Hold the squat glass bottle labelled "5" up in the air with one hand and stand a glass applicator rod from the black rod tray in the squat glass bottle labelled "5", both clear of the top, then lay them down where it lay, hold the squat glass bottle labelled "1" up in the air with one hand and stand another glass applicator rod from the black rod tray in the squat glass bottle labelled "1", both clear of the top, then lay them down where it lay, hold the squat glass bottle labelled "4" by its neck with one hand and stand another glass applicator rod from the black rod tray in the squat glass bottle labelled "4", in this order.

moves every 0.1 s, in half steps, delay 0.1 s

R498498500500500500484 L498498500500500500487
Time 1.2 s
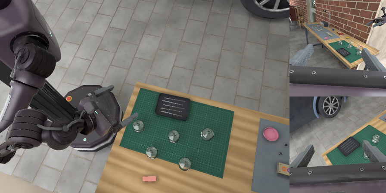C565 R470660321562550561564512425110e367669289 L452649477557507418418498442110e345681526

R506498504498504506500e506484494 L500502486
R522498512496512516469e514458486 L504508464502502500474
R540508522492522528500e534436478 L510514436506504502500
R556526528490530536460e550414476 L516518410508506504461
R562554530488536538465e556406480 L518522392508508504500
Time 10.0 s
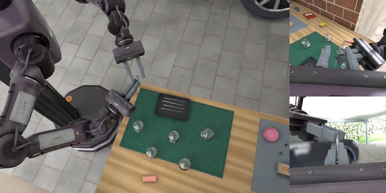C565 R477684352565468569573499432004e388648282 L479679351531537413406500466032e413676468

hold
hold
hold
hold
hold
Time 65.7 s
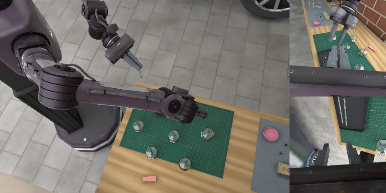C565 R508706341487583555470549418038e438613311 L480679362570537439434500425004e410678476

R552528452478502432500
R552526450474500434500
R550524450470500436500
R550524450466502438500
R550524448464504440503
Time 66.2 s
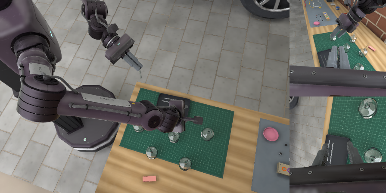C565 R525715326547582534503537407042e429613303 L480679362570537439434500425004e410678476

R546522448462504444500e520530492
R542518452462506450500
R530512464470506460500
R520508476478504472500
R508504486488502486500
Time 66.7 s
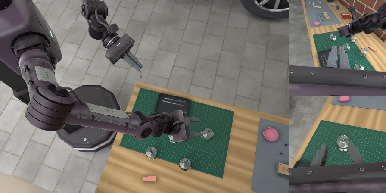C565 R537720315579560510508506401045e432619301 L481679362570537439434500425004e410678476

hold
hold
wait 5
R498496502
hold
R498496500
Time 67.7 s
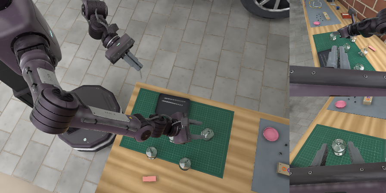C565 R538721313583556506508500400045e433622300 L480679362570537439434500425004e410678476

hold
hold
R504506500
R514516502
R524528502
R528532502
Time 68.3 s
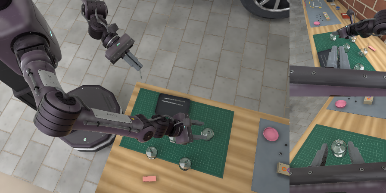C565 R541723313583556507508500400045e434625299 L480679362570537439434500425004e410678476

R528528502
R522518502
R514510502
R506502500
R500498500
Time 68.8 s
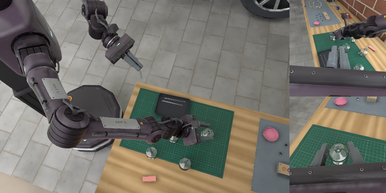C565 R548730314583556506508500400045e435639296 L480679362570537439434500425004e410678476

hold
hold
R494496500500500498460
R494496500500500498460
R496496502500500500460
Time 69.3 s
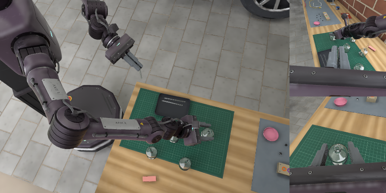C565 R548730313583556506508500400045e435640295 L481679362570537439434500425004e410678476

hold
hold
R496496500500500500466
hold
hold
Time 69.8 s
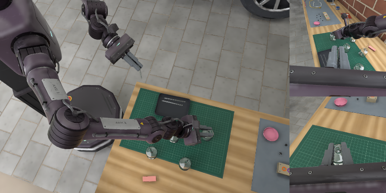C565 R549730314583556506508500400015e435640295 L480679362570537439434500425004e410678476

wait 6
R494498500
hold
hold
R494486502
R490474504
R484454512500494500500
R472446522498488502500
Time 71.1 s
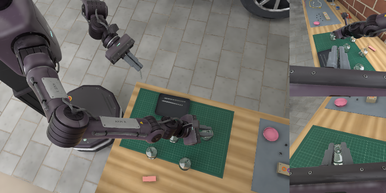C565 R547727314582556507508500400015e435633297 L481679362570537439434500425004e410678476

R458440534498482502500
R444440544498478504500
R432448550498474504500
R426460556500470504500e476440524
R422476560500466504500
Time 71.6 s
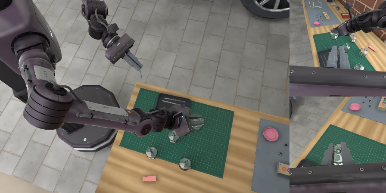C565 R535713323579559520525499403015e430615302 L480679362570537439434500425004e410678476

R420488564500464504500
R416496566500464502500
R416498566500462500500
R414498566502462500500
R414498566502462500500e498486510
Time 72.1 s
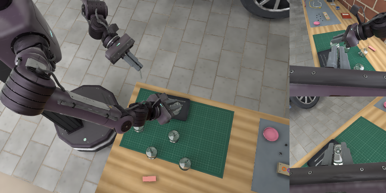C565 R513710340566561544555499417015e424605307 L481679362570537439434500425004e410678476

R414498566502462498500e500488510
R412500564504464498500e500494506
R416498562504466498500e502498506 L498506500
R422496558504468496500e504498504 L498512500502500500500
R438496544504474496500 L500516500
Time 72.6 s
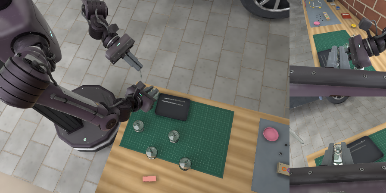C565 R490710357549559565580500440015e422601309 L481680362570537439434500425004e410678476

R456498530504482498500 L500516500
R476498516502490498500
hold
hold
L496498502
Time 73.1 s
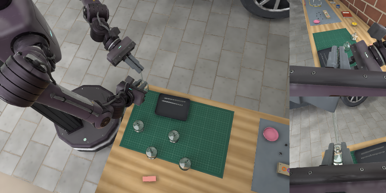C565 R480710364540556573588500452015e422601310 L481683362570538439434500425004e410678476

R498498502
hold
L496500500
L496504498
L494506498
L494508498
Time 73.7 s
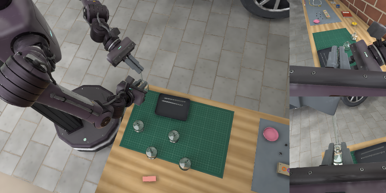C565 R480710365540556573588500452015e423601310 L481684362570538439434500425004e410678476

L494508500
L494506500
L496506500
L496508500
L496508500
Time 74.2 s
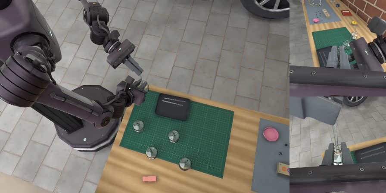C565 R480710365540556573588500452015e423601310 L480686361570538439434500425004e409679476

L496508502
L498508502
L498506502
L498506502
L496508502
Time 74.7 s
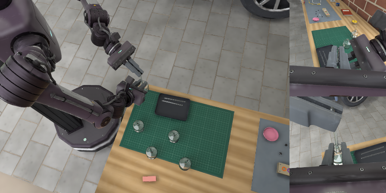C565 R480710365540556573588500452015e423601310 L480689361570538439434500425004e409680477

L496506500
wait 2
L498498502
hold
L498504502
L496512502
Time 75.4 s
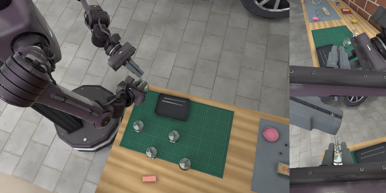C565 R480710364540556573588500452015e423601310 L480690361570538439434500425004e409680477

L496522502e494514498
L498530500
L498534500
L496530502
L496522502
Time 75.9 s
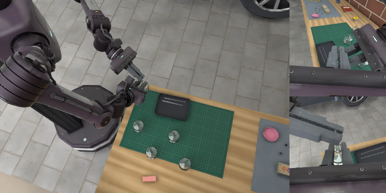C565 R480710364540556573588500452015e423601310 L481698361570538439434500425004e407683477

L498512500
L496508500500500500510
L496502500500500500509
hold
hold
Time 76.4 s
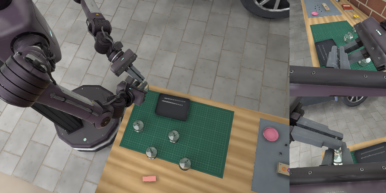C565 R480710364540556573588500452015e423601310 L480701361570538439434500425004e407684477

hold
hold
L494494504
L486490510
L478482520500500498507
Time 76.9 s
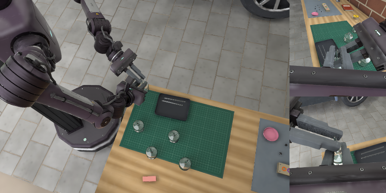C565 R480710364540556573588500452015e423601310 L480700362570538439434500425013e407684478

L468476528
R504496496500504500500 L460470534500500500519
R518494484498508502500 L456468536
R538490470498516502500 L460470532
R556486458496524502500 L468478526
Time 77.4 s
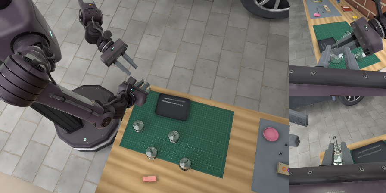C565 R483709362543557570585500448015e422601310 L470693370570538439434501425032e404684486

R568488450496530504500 L480486516
R576494444496532504500e508508498 L492494508
R576504442496532502500e516516494
R576512440498534500500e520524488 L498498500
R576516440498534500500
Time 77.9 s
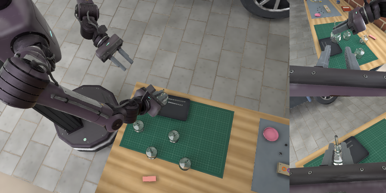C565 R504709347559561554567501426015e422601309 L467691373570538439434501425032e402684490

R574516442498534500500
R574516442498534498500
R574518442498534498500
R572520442500534498500
R570524442500534496500
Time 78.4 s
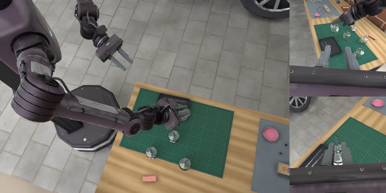C565 R526714331573561532540500408015e428611304 L467691373570538439434501425032e402684490

R568530444500532494500
R564538448502530494500e528576478
R556542454502526496500
R544538462500520496500
R528532474500514496500
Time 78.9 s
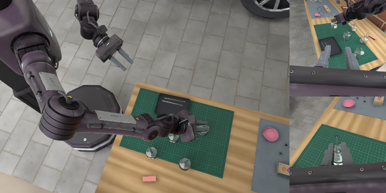C565 R545725317581557511513500401015e435629298 L467691373570538439434501425032e402683490

R512524486500508498500
R500516494500504498500
R496508498
R496504502498500500529
hold
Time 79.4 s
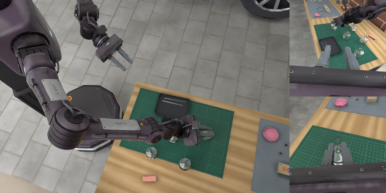C565 R549730314583555506507500400015e435641295 L467691373570538439434501425032e402683490

hold
R494502500
hold
hold
hold
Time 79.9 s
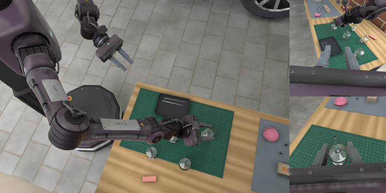C565 R549731313583556506508500400044e435641295 L467691373570538439434501425032e402683490

hold
hold
hold
R484488502
R470476500
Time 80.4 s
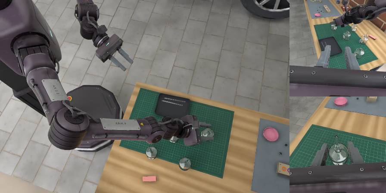C565 R548731314583556506508500400044e435641295 L467691373570538439434501425032e402683490

R452456500
R434446498
R426440494
R424440494
R436450494
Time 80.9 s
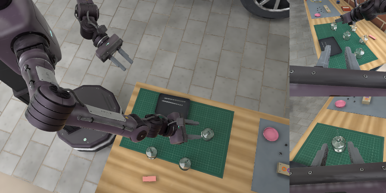C565 R533718312583556506507500400044e432619301 L467691373570538439434501425032e402683490

R456466498
R478484500
hold
R498498500
hold
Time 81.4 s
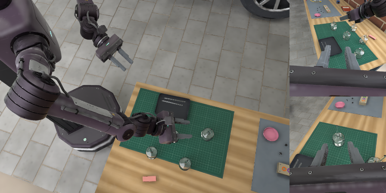C565 R525712312583556506508500400044e426608305 L467691373570538439434501425032e402683490

hold
hold
hold
R498498502
hold
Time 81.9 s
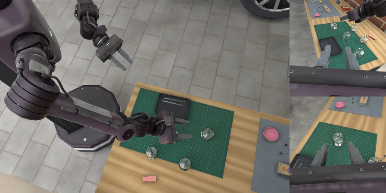C565 R525712312583556506508500400044e426608305 L467691373570538439434501425032e402683490

hold
hold
hold
hold
hold
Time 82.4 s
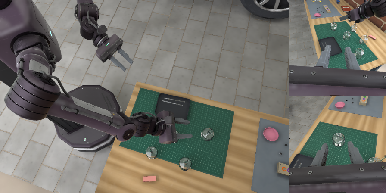C565 R525712312583556506508500400044e426608305 L467691373570538439434501425032e402683490

done
